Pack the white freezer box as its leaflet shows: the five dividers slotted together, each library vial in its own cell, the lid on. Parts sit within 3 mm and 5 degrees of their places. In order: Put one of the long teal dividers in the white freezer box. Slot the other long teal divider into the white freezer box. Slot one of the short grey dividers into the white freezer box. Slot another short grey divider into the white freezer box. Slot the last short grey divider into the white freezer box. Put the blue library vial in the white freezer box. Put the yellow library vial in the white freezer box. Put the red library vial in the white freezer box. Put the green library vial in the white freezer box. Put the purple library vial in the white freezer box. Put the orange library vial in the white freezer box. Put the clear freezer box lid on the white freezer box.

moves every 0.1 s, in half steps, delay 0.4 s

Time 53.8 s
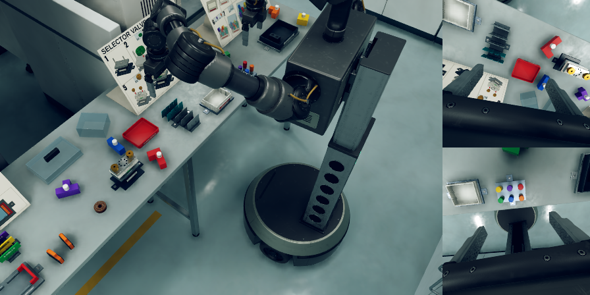C553 R531752577500600500551500586110e577648610 L451745503500600500449500414110e481667448

hold
B500500502
B500500507
B500500515
B500500523
L501500496 B500500531
B500500538
R499500498 B500500544
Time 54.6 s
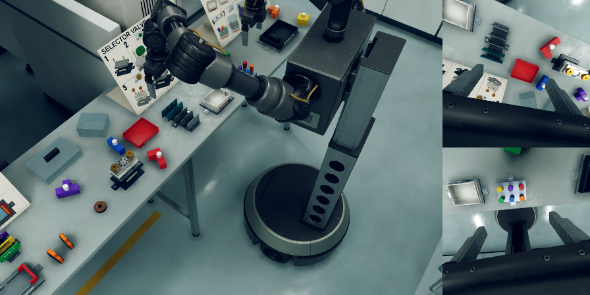C553 R530752576500600500549500587110e575648609 L451745500500600500451500413110e482667446

L499500498 B500500550
B500500556
B500500562
B500500567
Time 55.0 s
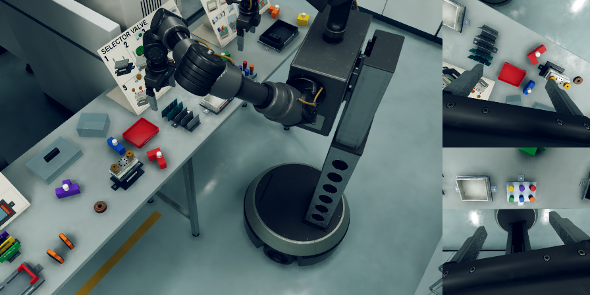C553 R523752568500600500539500592110e564648606 L453745483500600500461500408110e490667433

L502500498 B500500571
R500498498 B500500574
B500500578
B500500582
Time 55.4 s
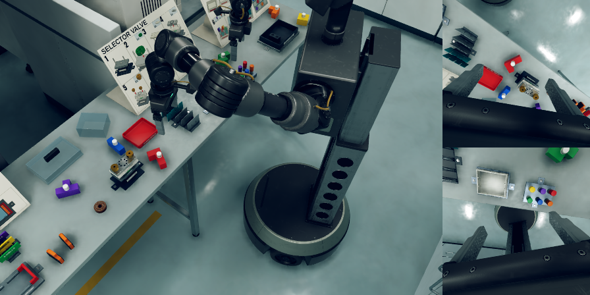C553 R514752553500600500522500598110e548648598 L460745457500600500478500402110e506667414

R502500498 B500500583
B500500585
B500500585
B500500585
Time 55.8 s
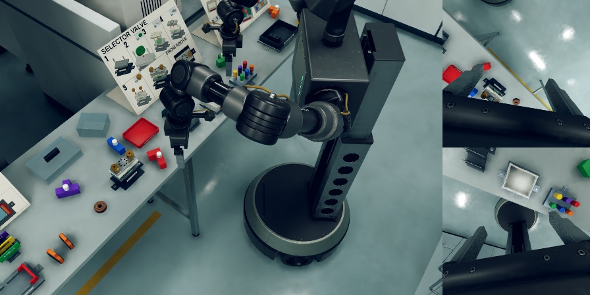C553 R506752531500600500499500600110e529648583 L476745426500600500501500400110e530667394

B500500583
B500500583
B500500581
B500500577
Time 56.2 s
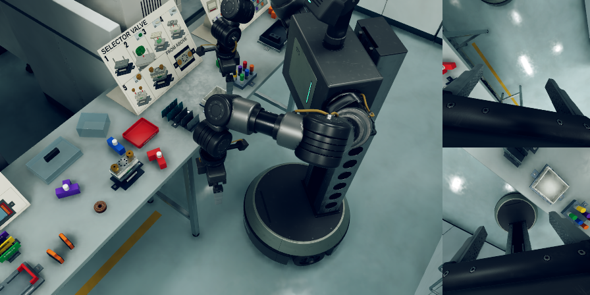C553 R504752507500600500474500596110e513648562 L502745397500600500527500404110e562667380

B500500574
B500500571
B500500566
B500500560
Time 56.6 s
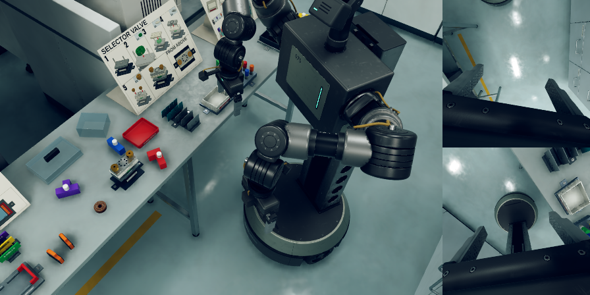C553 R508752483500600500451500587110e503648540 L532745376500600500549500413110e594667375

B500500555
R498500501 L498498501 B500500548
B500500542
B500500535
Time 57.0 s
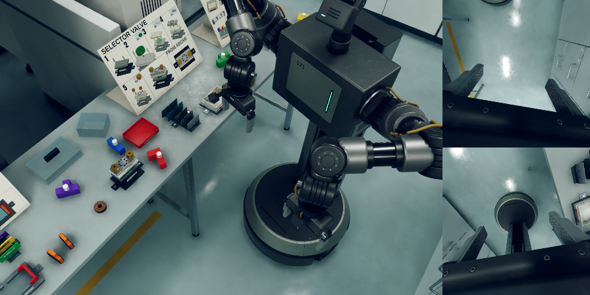C553 R515752466500600500435500576110e499648520 L560745365500600500565500424110e622667376

R499500503 L498500501 B500500529
R499500503 L498500501 B500500521
L498500501 B500500513
R497500502 L497500502
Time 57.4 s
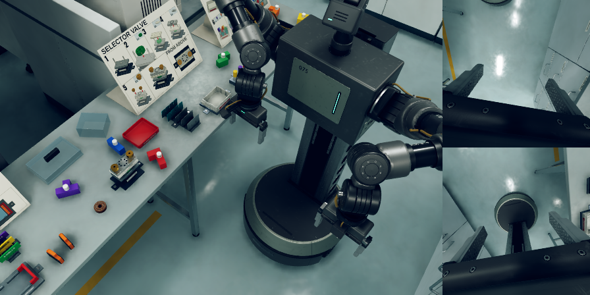C553 R522752455500600500426500567110e499648507 L579745361500600500575500433110e638667380

B506500501
B517500499
B530500500
B542500500
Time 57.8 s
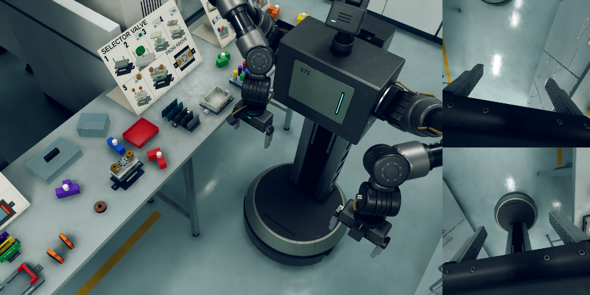C553 R524752452500600500423500563110e499648502 L586745361500600500577500437110e644667382

B552500499
B559500499
B562500500
B564500500
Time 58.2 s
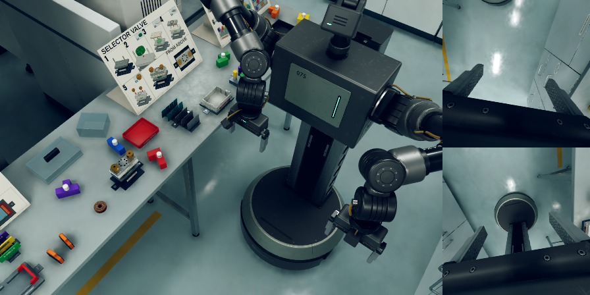C553 R517752443500600500423500563110e492648493 L579744352500600500577500437110e637667373

B563500500
L499500498 B557500500
B549500500
B540500500
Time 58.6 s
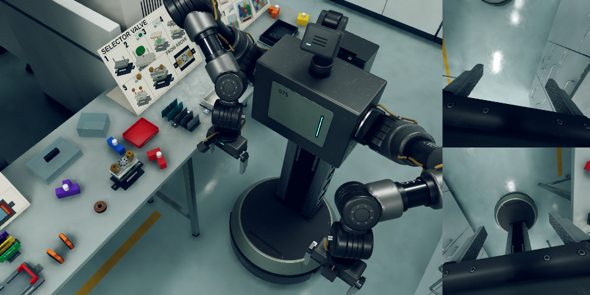C553 R500752423500600500423500564110e475648473 L562745332500600500577500437110e620667353

B528500500
B514500500
B504500498
B500500494
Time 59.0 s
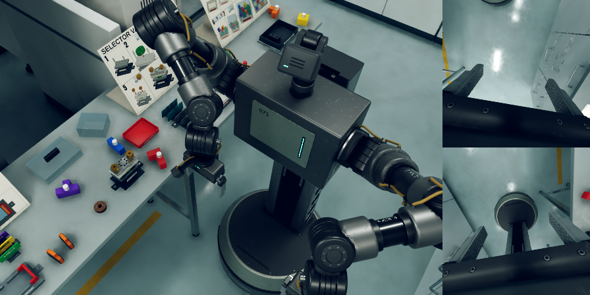C553 R486752405500600500423500564110e461648456 L547745314500600500577500437110e606667336

B499500487
B499500480
L495502499 B500500473
B500500467
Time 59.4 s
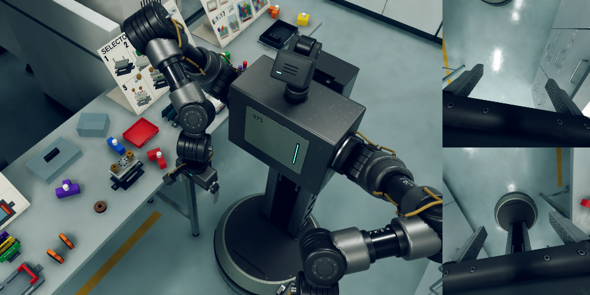C553 R484752404500600500423500564110e459648454 L545745312500600500577500436110e603667333

R499500503 B500500461
L499498503 B500500455
B500500450
B500500445
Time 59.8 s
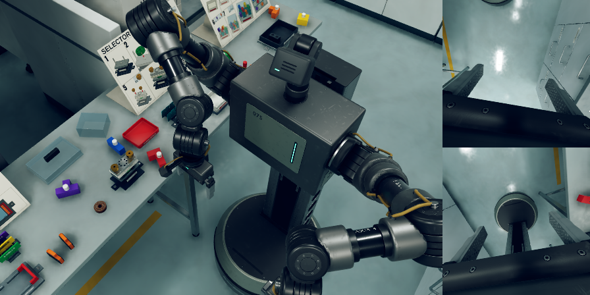C553 R479752409500600500428500570110e459648462 L533745314500600500572500431110e593667330

B500500439
L499500501 B500500434
B500500430
R500498503 B500500427
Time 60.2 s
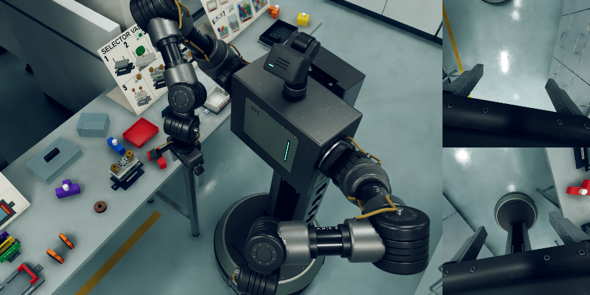C553 R474752420500600500437500578110e459648473 L515745319500600500563500422110e579667328

B500500424
B500500420
B500500418
L499498502 B500500416
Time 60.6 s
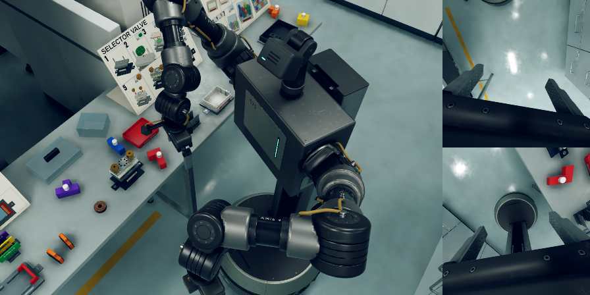C553 R466752441500600500457500590110e465648498 L484745333500600500544500410110e545667327

R501500503 B500500416
B500500413
B500500414
L502500500 B500500413
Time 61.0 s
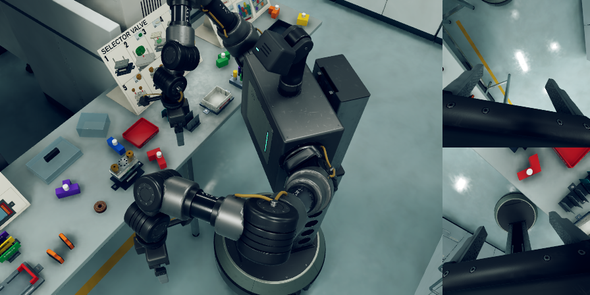C553 R464752465500600500479500598110e476648520 L455745355500600500521500402110e514667335

B500500415
B500500416
B500500417
B500500419
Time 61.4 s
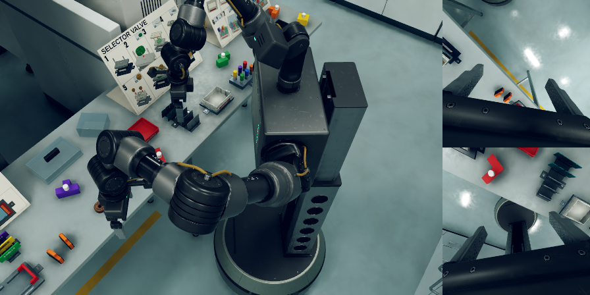C553 R468752490500600500505500600110e494648540 L431745386500600500495500400110e482667352

B500500423
B500500426
B500500430
B500500434
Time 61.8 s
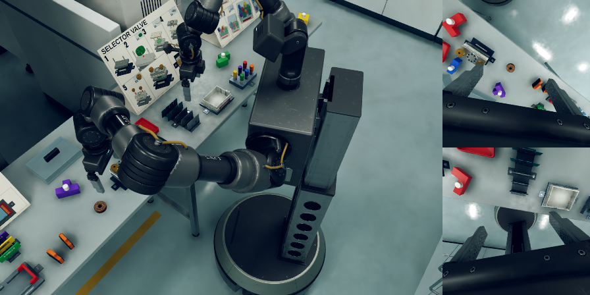C553 R478752512500600500530500595110e515648554 L416745421500600500470500404110e458667374

B500500437
B500500442
R500500500 L501500497 B500500447
B500500453
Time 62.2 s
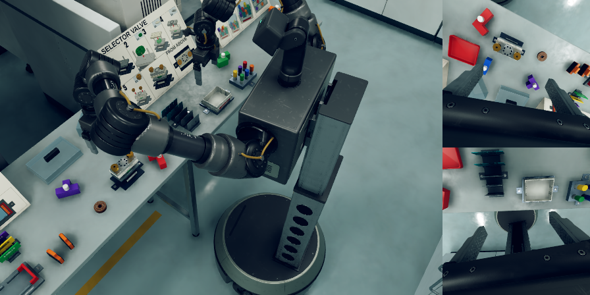C553 R489752526500600500547500588110e531648560 L411745449500600500453500412110e445667392

R499500498 B500500459
B500500465
B500500471
L499500498 B500500478
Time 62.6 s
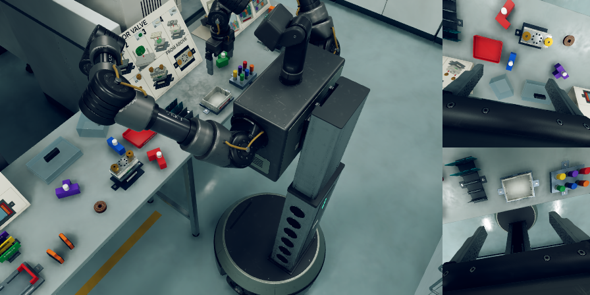C553 R501752538500600500562500579110e549648564 L411745474500600500439500421110e434667414

B500500484
R499500498 L499500496 B500500490
hold
hold
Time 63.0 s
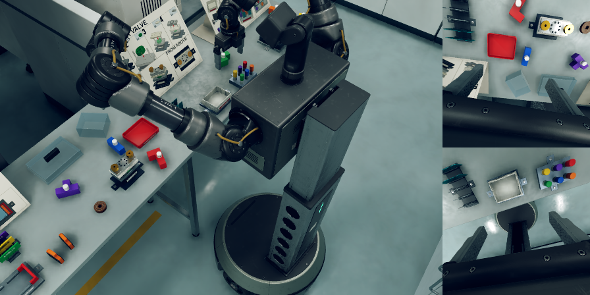C553 R509752544500600500570500572110e561648564 L413745490500600500431500428110e429667430

hold
hold
L501498502
hold
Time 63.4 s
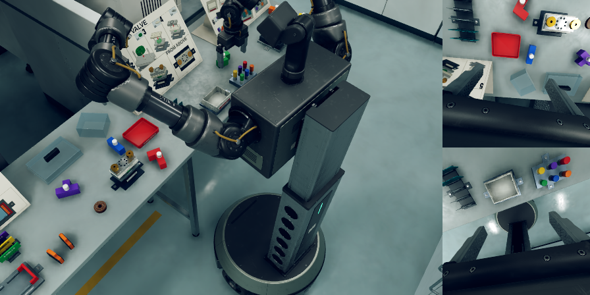C553 R510752544500600500571500571110e563648564 L414745492500600500429500429110e429667432

hold
hold
R507508520500516500460 L511514512500512500460
R517516545500534500460 L523528525500528500460
R527526574500556500460e526534568 L539548546500548500460
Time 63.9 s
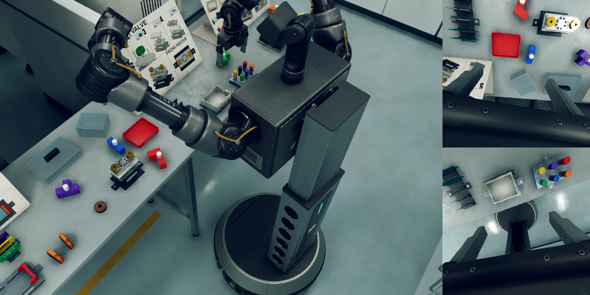C553 R510752544500600500571500571110e563648564 L414745492500600500429500429110e429667432

R534534593500570500460e536552592 L551560559500562500460
R539538604500580500460e544562597 L556570566500568500460
R540538606500580500461e549566590 L557570567500568500460e492532572
R540536602500580500500e553568582 L557568563500568500460e491540575
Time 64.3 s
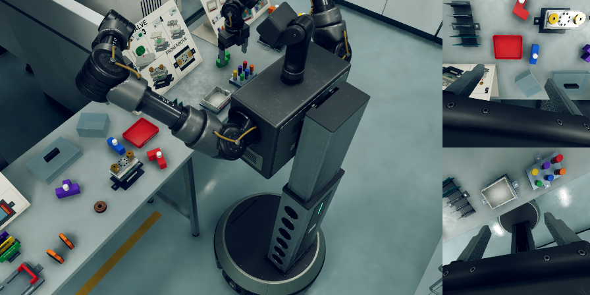C553 R512754550500600500581500559087e564649567 L416748495500600500421500439100e428668434

R539536600502580499500e553570575 L557570560502570499468
R538536603502582499500e554576570 L557570560502570499500
R537536601502578499500e552568556 L557570563500568500500
R531532586503566500500 L556570566500568500500
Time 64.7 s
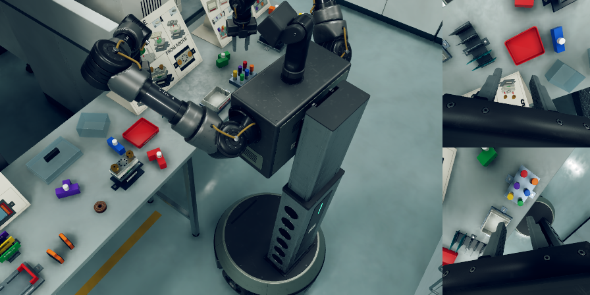C553 R521762573500600499600500500026e576665590 L429764510500600499401500488036e426674451

R524522562503548500500 L554568560502566499500
R511510529501526502500 L540556543502550499500
R501502509 L524548524503534500500
L511542512503516500500
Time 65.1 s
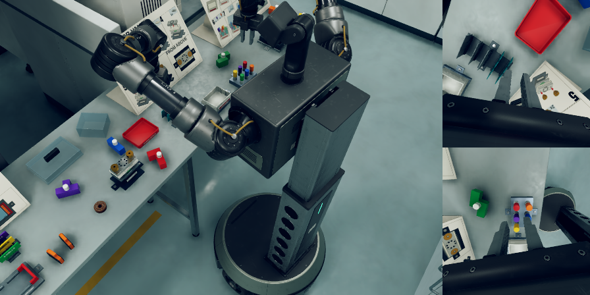C553 R528769591500600499588499453026e584676600 L439777521500600499405500531018e428679464

R499498498 L503540505
L501526502500500500500
hold
hold
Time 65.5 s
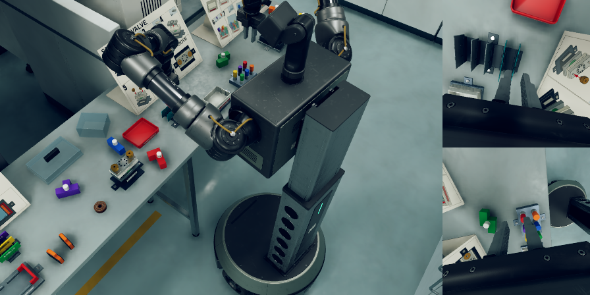C553 R530771597500600500579500439026e588680603 L447790530500600500420500561018e431688478

hold
hold
L500512500
L500524500
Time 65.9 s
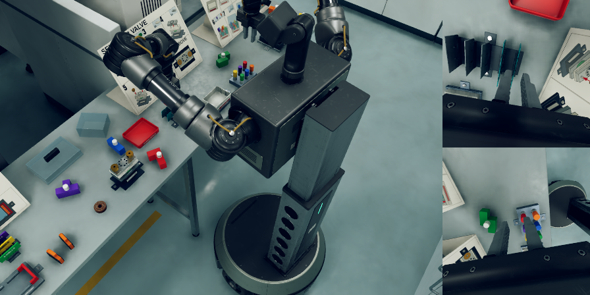C553 R530771597500600500579500439026e588680603 L447793530500600500421500561018e431691479

L502532499e500518510
L502532499
L502528499
L500522500e492522503
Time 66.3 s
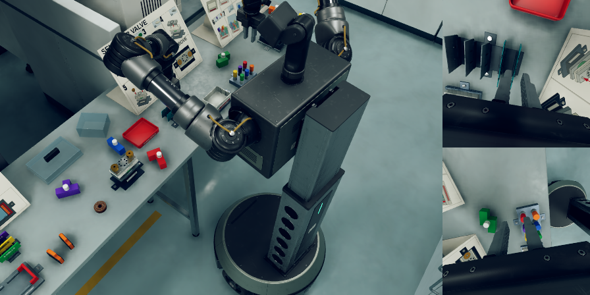C553 R530771597500600500579500439026e588680603 L447794530500600500421500561018e431691479

L500514500e493518500
hold
hold
L500498500
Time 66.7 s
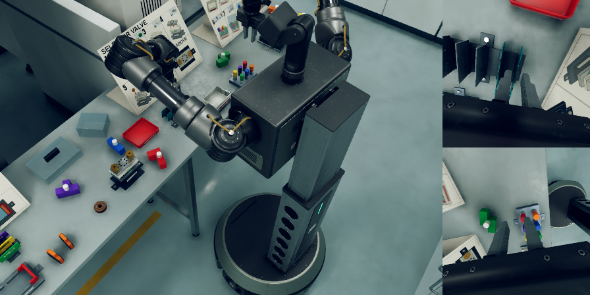C553 R530771597500600500579500439026e588680603 L447801530500600500421500561018e431695481

L500498500500500500482
hold
hold
hold
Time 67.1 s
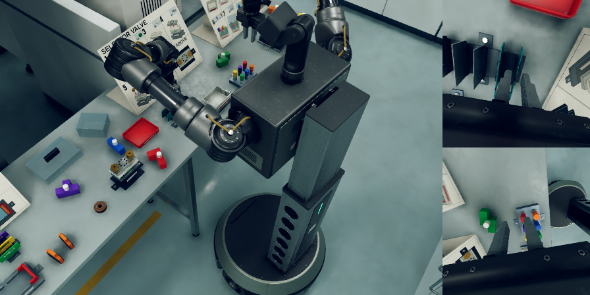C553 R530771597500600500579500439026e588680603 L447802530500600500421500561018e430697481

hold
hold
L500482500
L500462500
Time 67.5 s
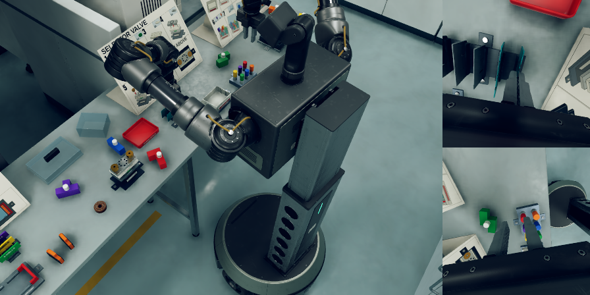C553 R530771597500600500579500439026e588680603 L447802530500600500421500561001e430697481

L503436500
L512424504
L542438514
L573468524e539476534
L594490532e549488551
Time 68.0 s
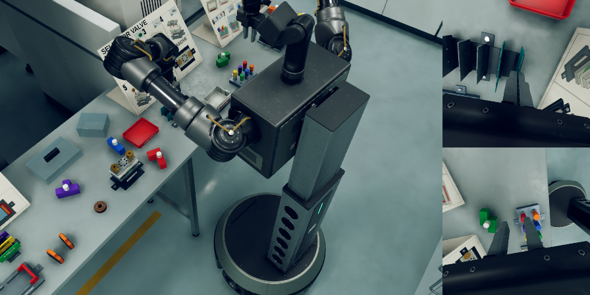C553 R530771597500600500579500439026e588680603 L447795530500600500420500561001e430693480

L599498536e552496556
L596502532e552502556
L598500531
L596498532
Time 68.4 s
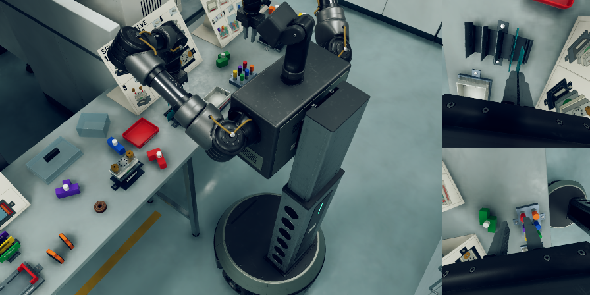C553 R530771597500600500579500439026e588680603 L457786533500600500421500561001e435687482

L596502532
L581510528
L561518521
L532526511
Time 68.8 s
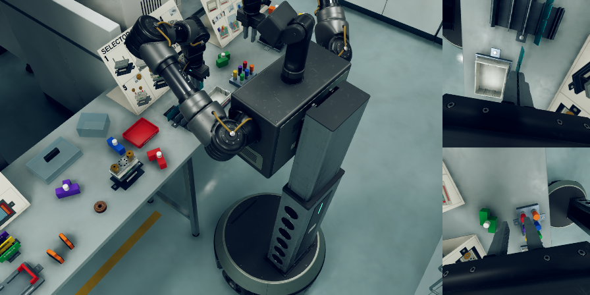C553 R530771597500600500579500439026e588680603 L477786540500600500421500561001e446687493

L512532504
L500524500
hold
hold
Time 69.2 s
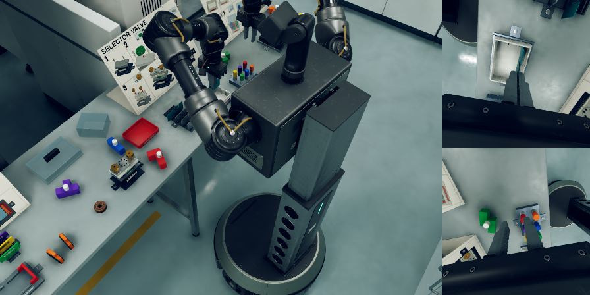C553 R530771597499600500579500439026e588680603 L492789546500600500421500561001e456690503

hold
hold
hold
L502508499e507498503
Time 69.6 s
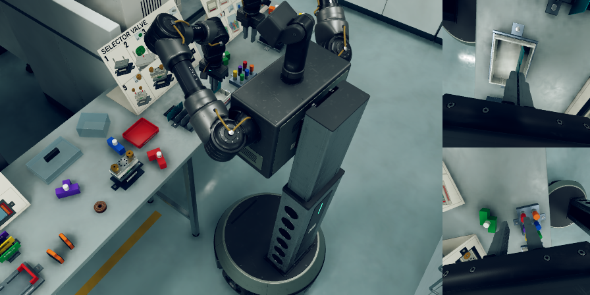C553 R530771597500600500579500439026e588680603 L493793546500600500421500561001e457693505

L502514499e506504505
L502520499
L500522500
L500526500
L499524498
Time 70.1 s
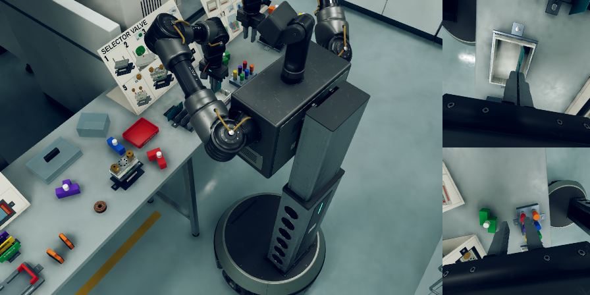C553 R530771597500600500579500439026e588680603 L493794546500600500421500561001e458693505

L499520498
L502514499
hold
L500502500
